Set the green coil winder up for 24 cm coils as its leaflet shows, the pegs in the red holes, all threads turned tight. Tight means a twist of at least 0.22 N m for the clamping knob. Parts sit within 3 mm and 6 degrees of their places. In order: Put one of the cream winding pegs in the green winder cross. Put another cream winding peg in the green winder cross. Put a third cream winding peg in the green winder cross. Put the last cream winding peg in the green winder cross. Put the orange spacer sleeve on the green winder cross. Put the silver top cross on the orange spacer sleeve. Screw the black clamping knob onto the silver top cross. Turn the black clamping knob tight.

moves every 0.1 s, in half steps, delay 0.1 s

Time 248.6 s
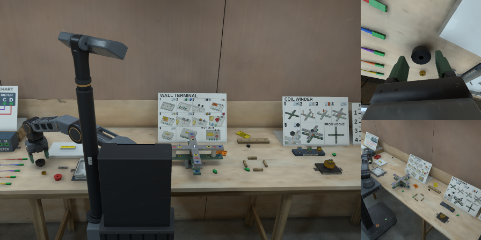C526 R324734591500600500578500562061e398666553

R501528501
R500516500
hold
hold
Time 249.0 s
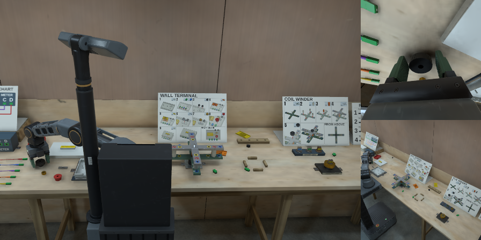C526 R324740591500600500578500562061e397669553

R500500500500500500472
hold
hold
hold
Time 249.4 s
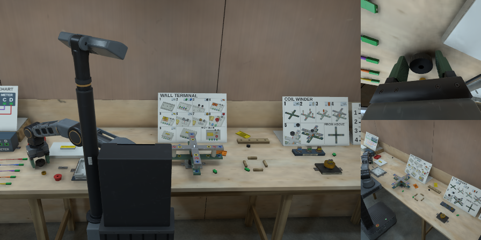C526 R324740591500600500578500562057e397669553

hold
hold
hold
hold
R501476501
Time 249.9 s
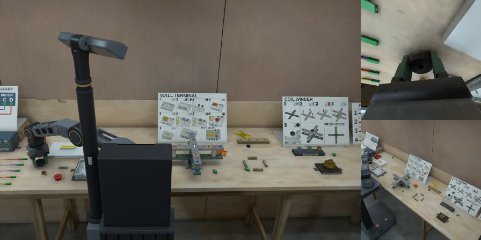C526 R324740591500600500578500562044e397669553

R504450501501498501500
R518432499
R535430499499500499500
R564446499496504493500
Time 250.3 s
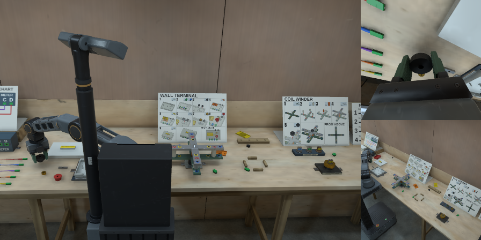C526 R326732591499600501578500563044e399660552

R588468498492506486500
R603480500490508484500
R609480500492508486500
R610478498492508489500
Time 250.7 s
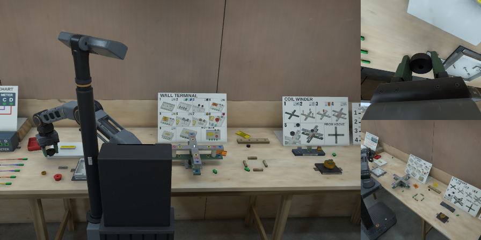C526 R343723591507600496580497560044e407642552

R610478498492510489500
R609480500493512490500
R612480500493512490500
R610480498493514493500
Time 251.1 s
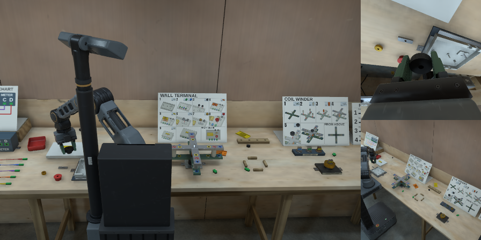C526 R370718591514598489585494553044e423625551

R610480501494514494500
R610480501496516496500
R609482500496518496500
R609484500497520497500
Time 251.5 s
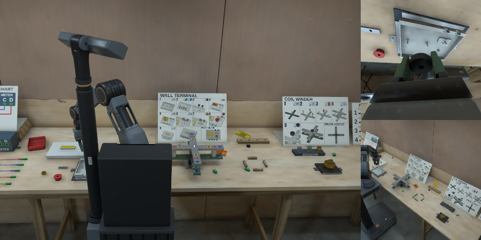C526 R394714590515597484590493543044e436616548

R609484500499522499500
R610484501499524499500
R609486503500526500500
R609486503500528500500
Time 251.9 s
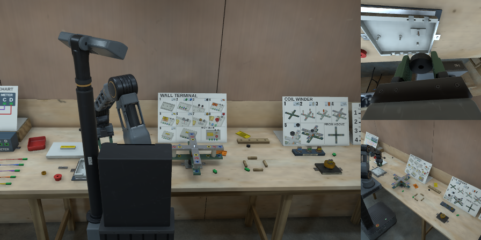C526 R417710590513597480596493527044e449609543

R610488501501530501500
R607490501503530500500
R609490503504534501500
R607490504506536500500
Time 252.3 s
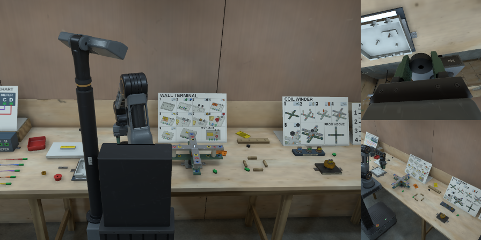C526 R441708591506598479600495505044e460606537

R609492503506536500500
R607492504507536499500
R606492505507536499500
R607494504507536499500
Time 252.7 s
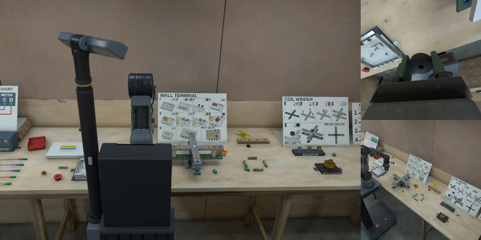C526 R464706591500599483597496477044e466604532

R609496503507536499500
R610496504509536497500
R612494505510534496500
R612494505509534494500
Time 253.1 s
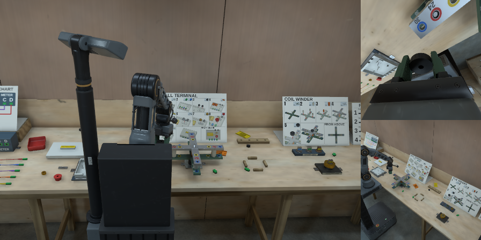C526 R487705592496599490588499452044e471604532

R612494505509532494500
R609496505509528494500
R605496504510524493500
R582496504507520493500
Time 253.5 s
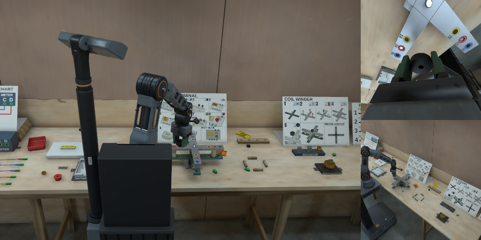C526 R510704593497600497575500434044e477606534

R557496503504514496500
R530498502
hold
R501500501500500497500
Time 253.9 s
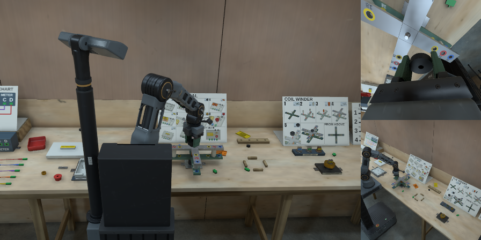C526 R520704593499600500569501428044e480606535

hold
hold
hold
hold
R508506526
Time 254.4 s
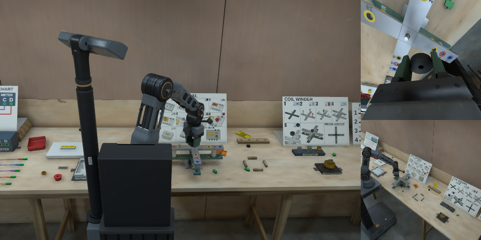C526 R521704593500600500569500428044e480606535

R516510551
R518512558
R515510547
R508510526
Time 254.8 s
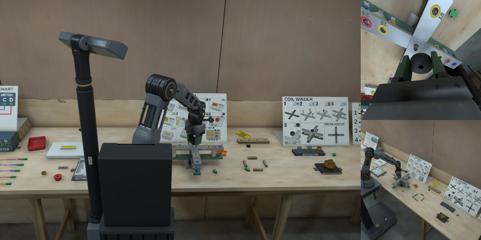C526 R523705602500600499569499428044e483609542

R503512509
R499514501
R500516500
R500518500
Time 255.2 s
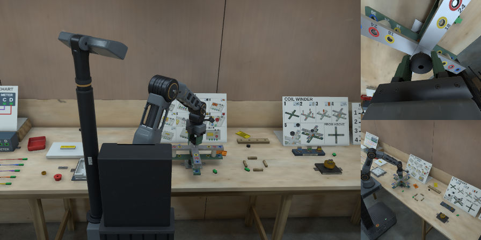C526 R524709605500600500569500428044e486611546

R500516500
R500510500
hold
hold
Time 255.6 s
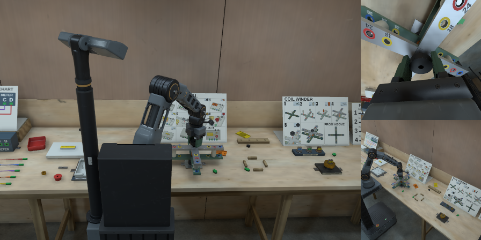C526 R524711605500600500569500428044e486612547

R501502501500546500500
R501502501500594500500
R501502501501610501500
R500502503501612501500
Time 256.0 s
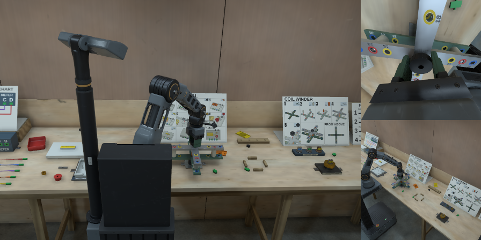C526 R524711605500600500532500405044e486612547

R500502503500612500500
R500502503500612500500
R500502503501612501500
R501502504501614501500
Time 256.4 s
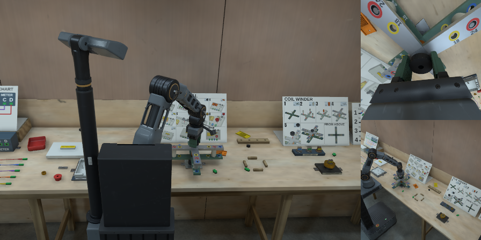C526 R524711604500600500442500418044e486612547

R501502504500614500500
R501502504500612500500
R501502504501612499500
R503502506500612500500
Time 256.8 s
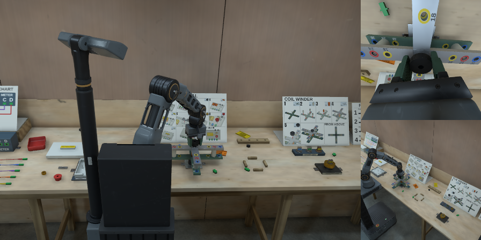C526 R524711604500600499402500478044e486612547

R503502506500612500500
R503502506501614499500
R503502506501612499500
R503502506501612499500
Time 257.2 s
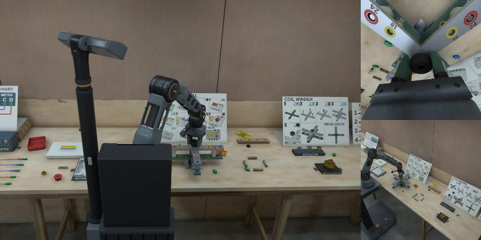C526 R524711604500600499425500566044e486612547

R504502504501614499500
R504502504501612499500
R504502504500612500500
R504502504500612500500
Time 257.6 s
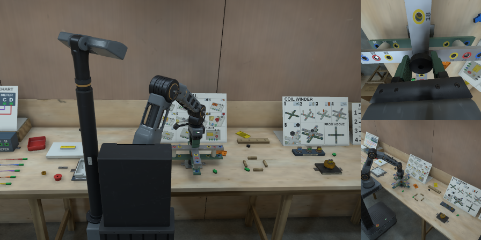C526 R524711604500600500498500600044e486612547

R506502503500614500500
R506502503500614500500
R506502503500612500500
R504502501500612500500
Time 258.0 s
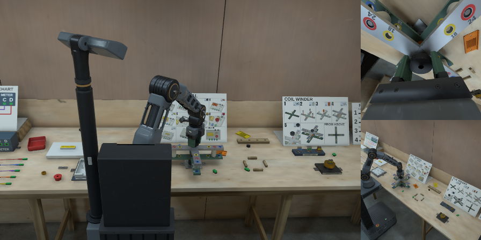C526 R524711605500600500574500568044e486612547

R504502501500612500500
R504502501500612500500
R503502500500612500500
R503502500500604500510
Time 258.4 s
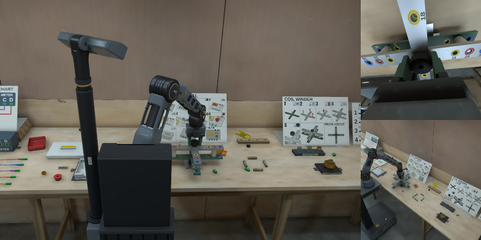C526 R524711605500600500600500501044e486612547

R503502500500566500500
hold
hold
hold
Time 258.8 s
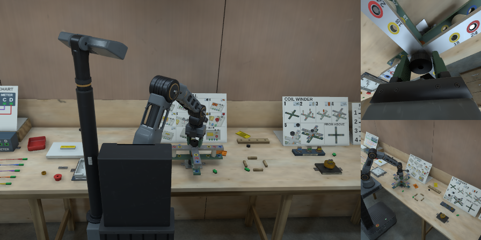C526 R524712605500600500593500463054e486612547

hold
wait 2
R500500500500454500500
R500500500500408500500
R500500500500390500500
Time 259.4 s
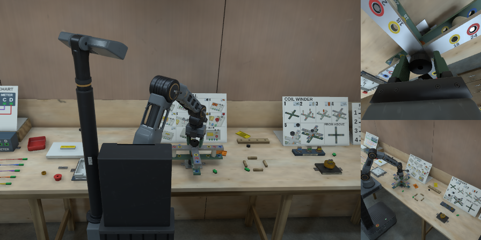C526 R524712605500600500597500475054e486612547

R500500500500390500500
R500500500500388500500
R500500500500390500500
R499500499500388500500
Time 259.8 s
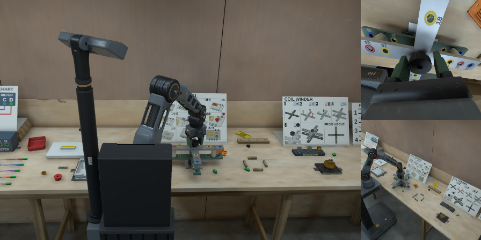C526 R524712605500600500584500555054e486612547

R499500499500388500500
R500500500500390500500
R500500500500390500500
R500500500500390500500
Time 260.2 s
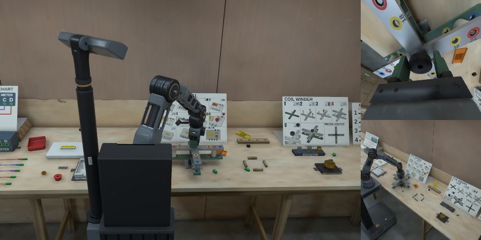C526 R524712605500600500505500600054e486612547

R500500500501388499500
R500500500501390499500
R500500500500388500500
R500500500499390499500
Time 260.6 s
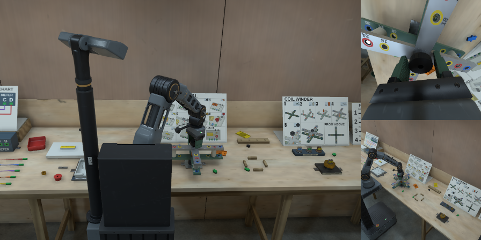C526 R524712605500600500437500577054e486612547

R500500500499390499500
R499500499500388500500
R500500500500390500500
R500500500500390500500
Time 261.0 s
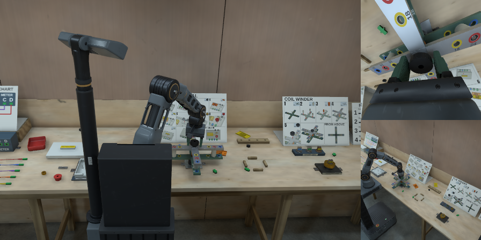C526 R524712605500600500400500495054e486612547

R500500500500388500500
R500500500500390500500
R500500500500390500500
R500500500500388500500
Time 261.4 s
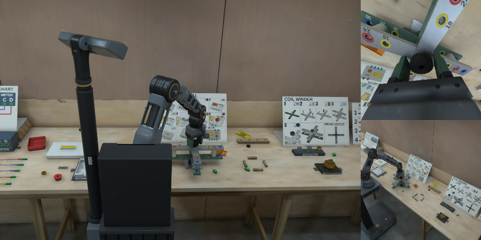C526 R524712605500600500437500423054e486612547

R499500499500396500500
R500500500501436499500
R500500500501476499500
hold
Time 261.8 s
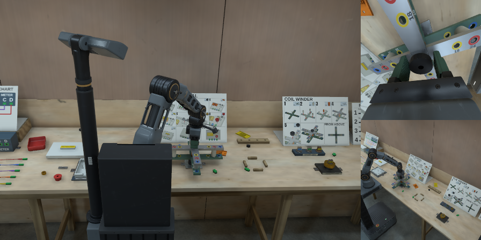C526 R524712605500600500492500400054e486612547

R500500500500500500485
hold
hold
hold
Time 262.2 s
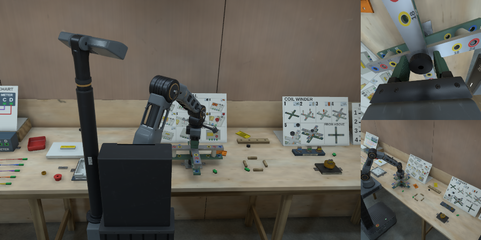C526 R524712604500600500493500400045e486612547

hold
hold
R500500500500508500500
R500500500500548500500
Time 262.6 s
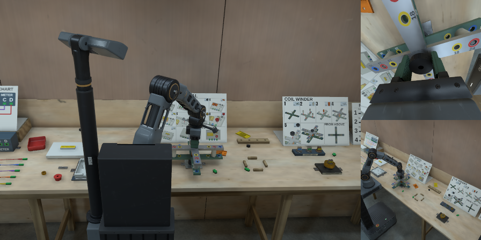C526 R524712604500600500490500400045e486612547

R500500500500588500500
R500500500500608500500
R500500500500610500500
R500500500500610500500
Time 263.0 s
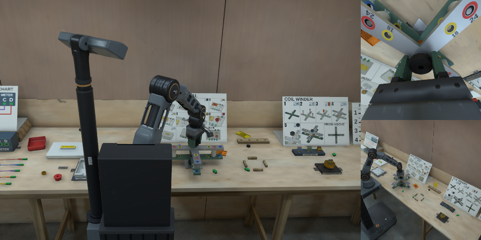C526 R524712604501600500426500433045e486612547

R500500500501612501500
R500500500501612501500
R500500500500610500500
R501500501500610503500
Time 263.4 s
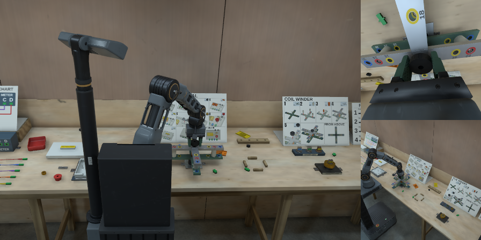C526 R524712604501600500400501500045e486612547

R501500501501612501500
R501500501501610501500
R501500501501612501500
R501500501501610501500
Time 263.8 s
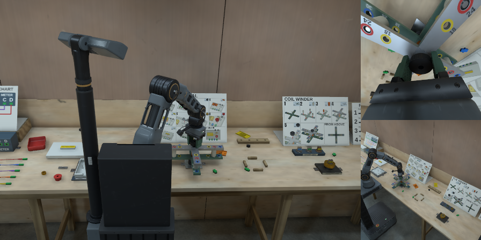C526 R524712604500600500441501581045e486612547

R501500501501612501500
R501500501501612501500
R501500501501612501500
R501500501500610500500
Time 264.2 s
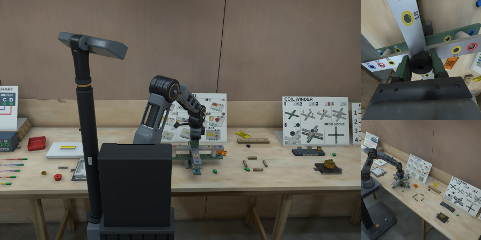C526 R524712604500600499510501599045e486612547

R501500501500610500500
R501500501501612499500
R501500501501612499500
R500500500500610500500
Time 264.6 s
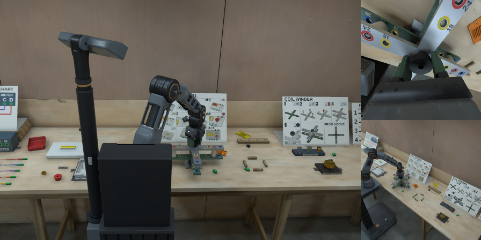C526 R524712605500600500587500550045e486612547

R501500499500610500500
R501500499500612500500
R500500500500604500510
R500500500500564500509
